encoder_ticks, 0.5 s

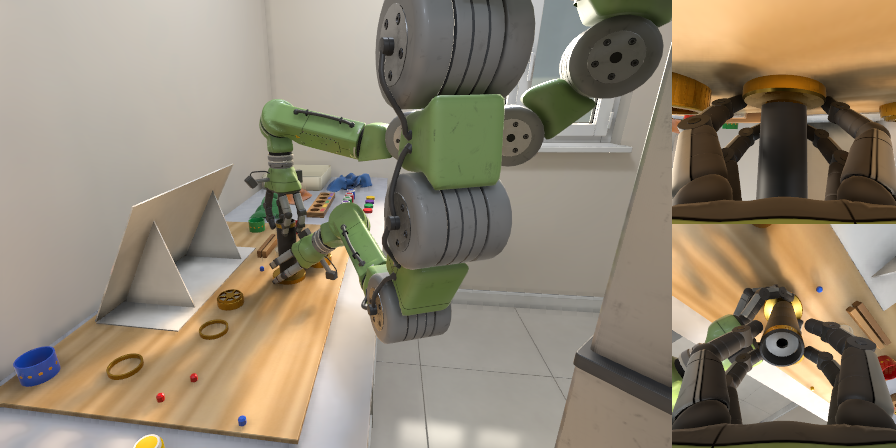R joints -31 46 30 26 45 -126 77, 595 113 950, 0 1 -100, 100 -1 0, 46, tips 18 -31 146, 18 31 146, -18 31 147, -18 -31 146. L joints -24 -7 21 85 122 73 120, 602 116 836, 74 26 -62, -33 94 0, 80, tips 19 48 146, 18 -48 146, -18 -26 145, -18 27 145. Torso joints 714. Base. Camera -160 513 1260, 76 -56 -34, -60 -80 -2
1696,2574,2386,2339,2562,609,2920,46,18,-31,146,18,31,146,-18,31,147,-18,-31,146,1778,1974,2286,3013,3439,2877,3410,80,19,48,146,18,-48,146,-18,-26,145,-18,27,145,714,0,0,2048

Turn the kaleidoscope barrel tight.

1694,2605,2282,2438,2596,552,2219,46,18,-31,147,18,31,146,-18,31,147,-18,-31,146,1778,1966,2300,3001,3439,2874,3411,65,19,38,146,18,-33,146,-18,-32,146,-18,31,146,714,0,0,2048
